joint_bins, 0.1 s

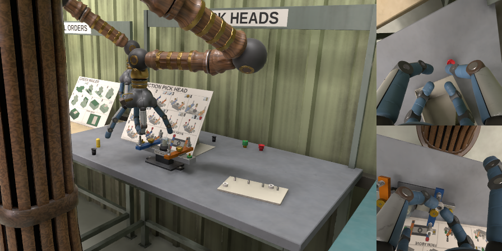R joints 30 65 -116 131 54 -88 48, 359 -3 124, 0 0 -100, 52 85 0, 12, tips 0 -16 163, 122 0 174, 0 16 163, -121 0 174. L joints 51 94 -125 92 93 -55 -121, 686 396 139, 0 0 -100, 93 36 0, 42, tips 0 31 179, 31 0 178, 0 -30 179, -30 0 179. Torso joints 533. Base. Camera -524 -940 507, 76 60 -26, 63 -78 3

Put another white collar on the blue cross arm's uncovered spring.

128 128 127 128 127 129 128 0 128 128 128 128 128 128 128 128 128 128 128 128 128 128 128 128 128 128 128 55 128 128 128 128 128 128 128 128 128 128 128 128 128 128 128 128
